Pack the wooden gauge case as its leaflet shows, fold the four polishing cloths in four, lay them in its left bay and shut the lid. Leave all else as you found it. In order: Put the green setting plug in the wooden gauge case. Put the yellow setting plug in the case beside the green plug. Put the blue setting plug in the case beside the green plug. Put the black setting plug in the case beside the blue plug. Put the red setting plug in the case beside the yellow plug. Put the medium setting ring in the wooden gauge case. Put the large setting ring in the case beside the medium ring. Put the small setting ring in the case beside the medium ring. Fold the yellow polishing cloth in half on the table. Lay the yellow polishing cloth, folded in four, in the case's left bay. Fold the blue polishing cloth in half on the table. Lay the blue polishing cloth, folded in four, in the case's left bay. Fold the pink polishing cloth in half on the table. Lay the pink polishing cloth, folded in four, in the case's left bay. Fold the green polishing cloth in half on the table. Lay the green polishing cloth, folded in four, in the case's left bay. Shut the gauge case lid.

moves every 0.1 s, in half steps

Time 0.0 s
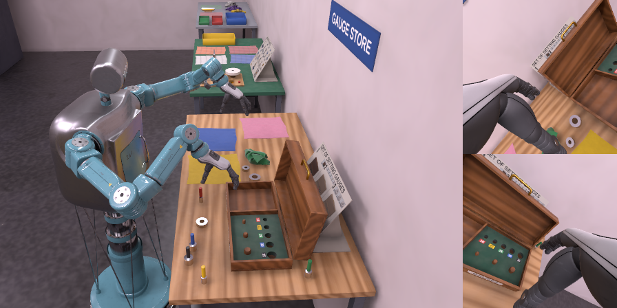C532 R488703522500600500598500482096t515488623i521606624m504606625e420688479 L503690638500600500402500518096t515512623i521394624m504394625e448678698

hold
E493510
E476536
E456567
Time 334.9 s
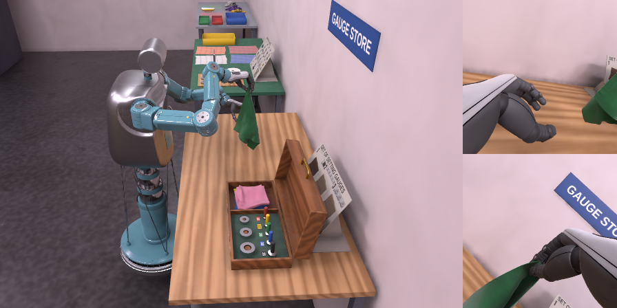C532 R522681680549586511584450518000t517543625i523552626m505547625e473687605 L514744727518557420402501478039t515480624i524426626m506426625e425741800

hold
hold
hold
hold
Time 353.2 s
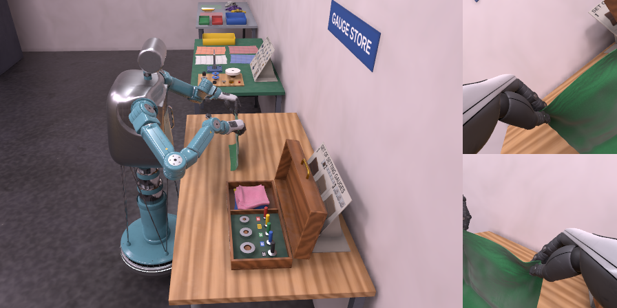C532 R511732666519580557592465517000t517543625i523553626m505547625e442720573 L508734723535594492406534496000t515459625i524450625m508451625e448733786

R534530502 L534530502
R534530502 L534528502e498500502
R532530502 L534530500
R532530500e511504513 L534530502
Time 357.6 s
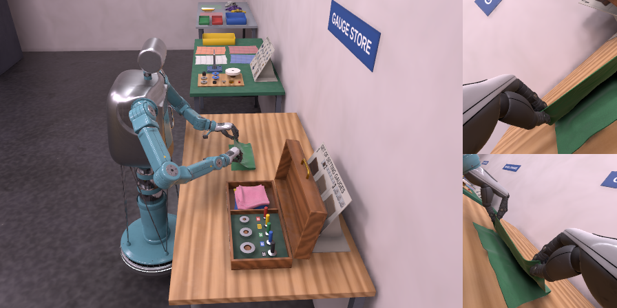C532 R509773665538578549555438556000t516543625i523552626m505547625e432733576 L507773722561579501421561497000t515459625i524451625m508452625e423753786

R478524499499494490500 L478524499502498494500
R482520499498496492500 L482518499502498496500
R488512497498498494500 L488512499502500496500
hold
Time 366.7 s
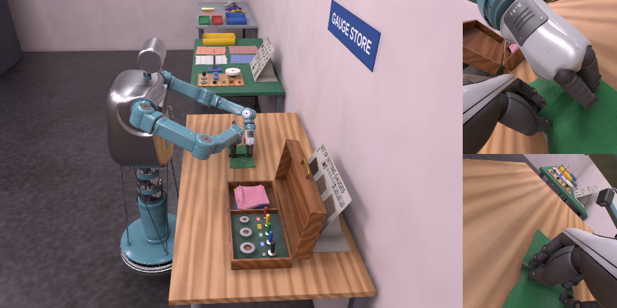C532 R503781693500600500505500600003t515535626i525552626m507554626e469718609 L525782693500600499488501599007t516467624i523443625m507445626e465723753

R498510498i499494498m499493499 Li500505500m500506500
Rt501511497m499496498 Lt499495500i500505500m499500500
R498508498t502519494i497493497m499493496 L502512504t499499499i500505500
Rt503527491i496490496m499491494 Li500506499
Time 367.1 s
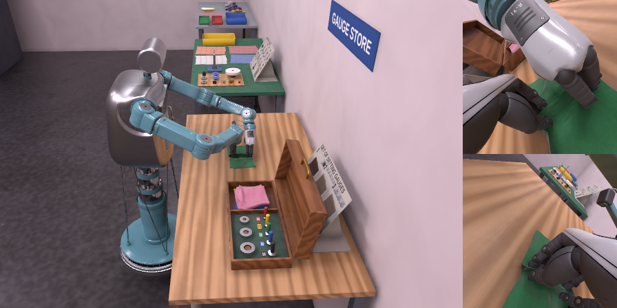C532 R503781693500600500505500600000t514536625i525550625m507552626e469718609 L525781693500600499488501599005t516466625i524447626m506446626e465723753

R500510498t503528490i496489496m499489494 Lt499499499i500507498
L500510504t499492499i499503499m500503499
Lt500484496i498506498m500506497
Ri496488495 Lt501477492i497509496m500510495
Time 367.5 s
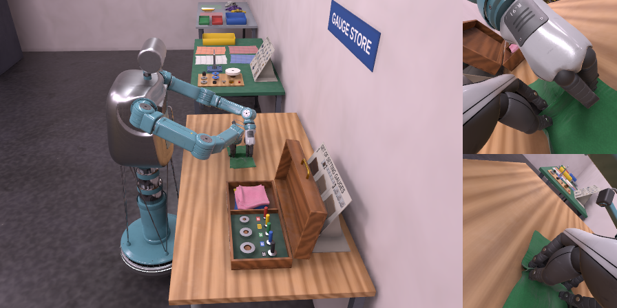C532 R503781693500600500505500600000t514537625i524550626m508552626e469718609 L525782693500600499488501599002t516465625i524448626m506447625e465723753

Lt501476491i497511495m499510495
hold
Rt504527490
hold
hold
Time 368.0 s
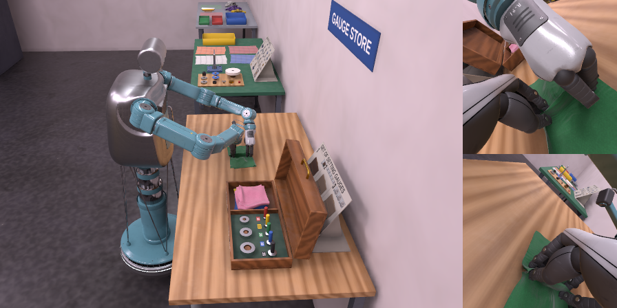C532 R503781693500600500505500600000t514537626i524550626m508552626e469718609 L524782693500600499488501599000t517463624i525449625m505449624e465723753

R498500496 L502498502
R498488496m497488494 L502486504
R498472498 L502470502
R498458500 L500456502
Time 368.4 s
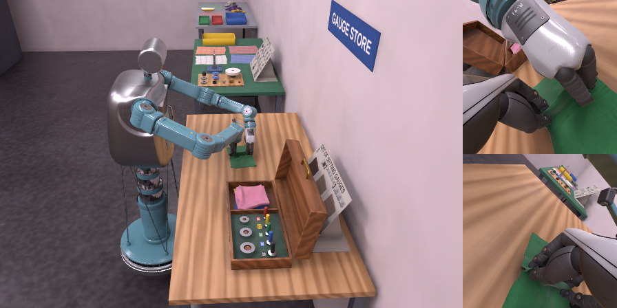C532 R503778692500600499505501600000t513538625i523550626m505552626e469717608 L525779693500600500488500599000t516463624i525449625m505449624e465722755

R498452502500498500500 L500450502
R498452502 L500450502502500500500
R500450502 L500450504
R500452502 L500448504
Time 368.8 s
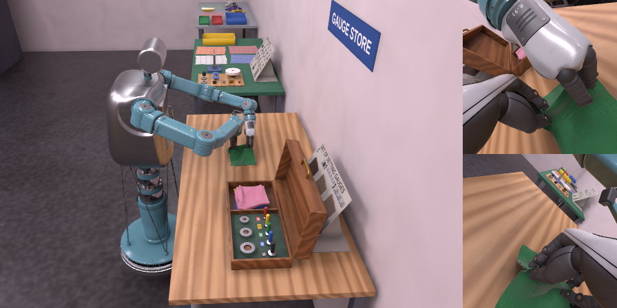C532 R503767693500600499504501600000t512538625i523550626m504552626e470712607 L524767694500600501487499599000t516463624i525449625m505449624e466718758

R500452504 L500448506
R498452504e506470496 L500450506
R500452504 L500452506
R500454506 L500452506
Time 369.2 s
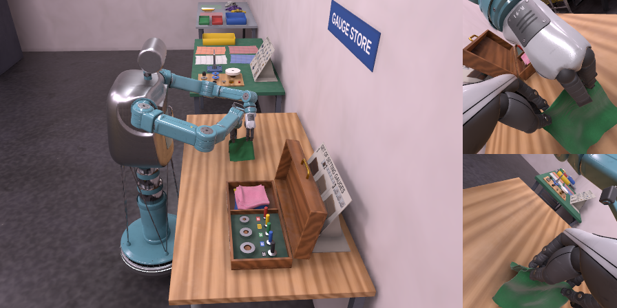C532 R503757693500600499504501600000t512538625i523550626m504552626e471706606 L524756695500600501488499599000t516463624i525449625m505449624e467714761

R497458510 L501458512
R499462516 L501464520500498500500
R499470524500498500500 L498470530500496500500e498484532
R496474532500496500500 L498476538500496500500
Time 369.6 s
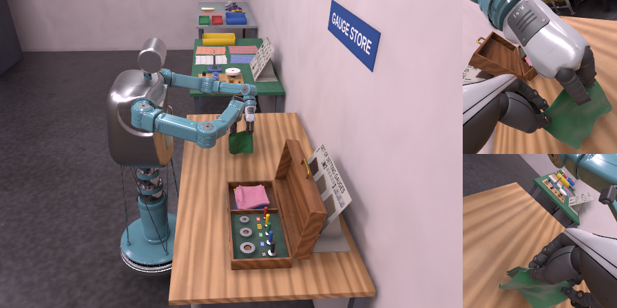C532 R503749697500600499503501600000t512538625i523550626m504552626e473703609 L524749700500600501486499599000t516463624i525449625m505449624e468710765

R496480540500496500500 L498480544500496500500
R496484544500496500500 L498484546500496500500
R496484546500496500500 L497486548500496500500
R496484546500496500500 L497486550500496500500
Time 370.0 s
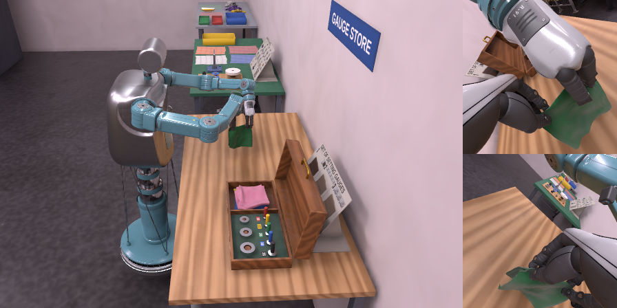C532 R502745707500600499500501600000t512538625i523550626m504552626e475701617 L524745709501600501483499599000t516463624i525449625m505449624e466709773

R496484546500494500500 L495486550500496502500
R496486546 L495486548500496502500
R496486546500496500500e504486540 L497486548500494500500
R498484544500496500500e504484542 L497486548
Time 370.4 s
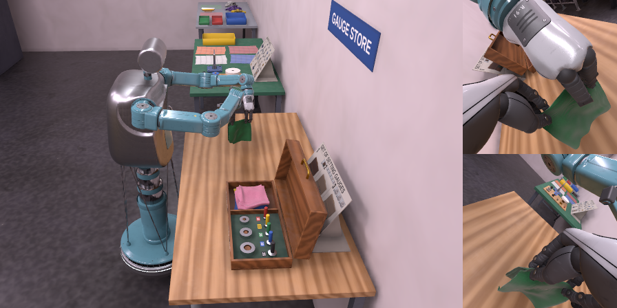C532 R501742716500600499497501600000t512538625i523550626m504552626e476699626 L523742719500600501479499598000t516463624i525449625m505449624e463709780

R498484546502494500500e502488544 L497486550500496500500
R496486546 L497484548500496500500
R496484546500496498500 L497484548500494500500
R496484544500496498500 L498486546
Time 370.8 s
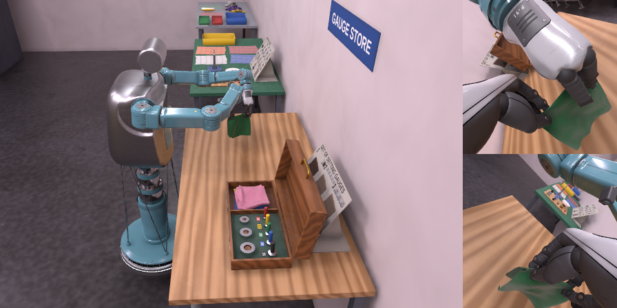C532 R501739726500600499493501600000t512538625i523550626m504552626e477697636 L522738729501600501476500597000t516463624i525449625m505449624e460708787

R498488534500496500500 L498490536500496500500
R499494522 L499494522
L499498510
hold
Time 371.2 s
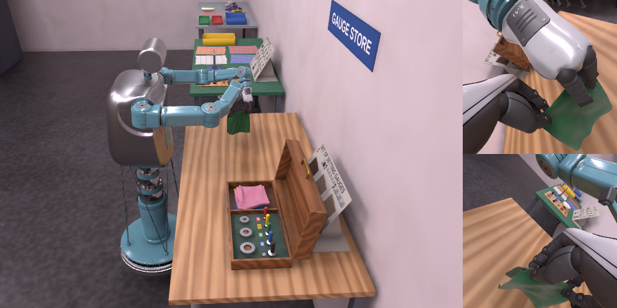C532 R500737730500600499492501600000t512538625i523550626m504552626e476696641 L522737734501600501475500597000t516463624i525449625m505449624e459707790

R500500500
L502500500
hold
hold
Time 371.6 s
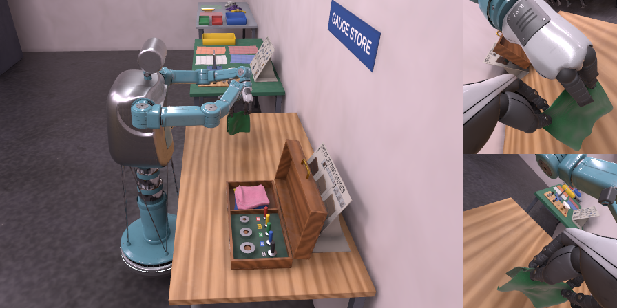C532 R500737730500600500492500600000t512538625i523550626m504552626e476696641 L522737734501600501475500597000t516463624i525449625m505449624e459707790

hold
hold
hold
B500497499
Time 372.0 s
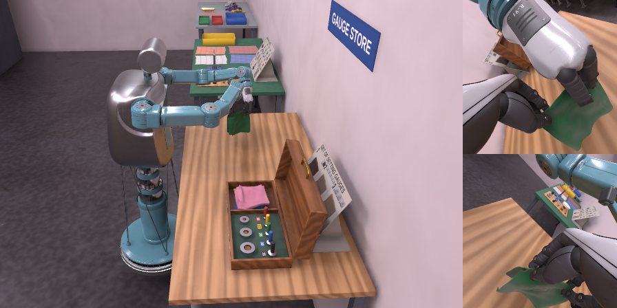C532 R500737730500600500492500600000t512538625i523550626m504552626e476696641 L522737733501600501475500597000t516463624i525449625m505449624e459707790

B501489498
B502478496
B503468494
B503458492
